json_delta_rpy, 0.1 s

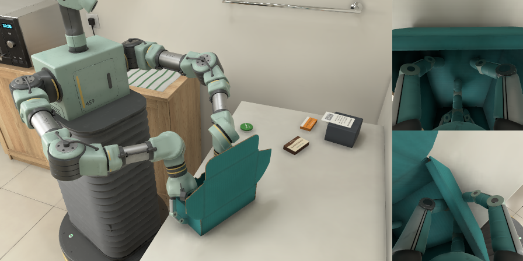R 611 -63 21, 37 -8 -93, -86 -40 -31, 4, tips 0 -5 141, 16 8 142, -6 4 143. L 614 87 17, 1 -2 -100, 93 37 0, 52, tips 0 34 146, 30 -18 145, -28 -16 146. Base. Camera 1146 -580 848, -57 60 -56, 73 68 -3

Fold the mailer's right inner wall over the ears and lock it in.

{"right": {"position": {"x": 0.3, "y": 0.0, "z": -2.2}, "grip": 0.00, "thumb": {"thumb_x": 0.0, "thumb_y": 1.7, "thumb_z": -1.4}, "index": {"index_x": -2.2, "index_y": -1.0, "index_z": -1.4}, "middle": {"middle_x": 0.9, "middle_y": -0.9, "middle_z": -1.0}}, "left": {"grip": 0.38}}
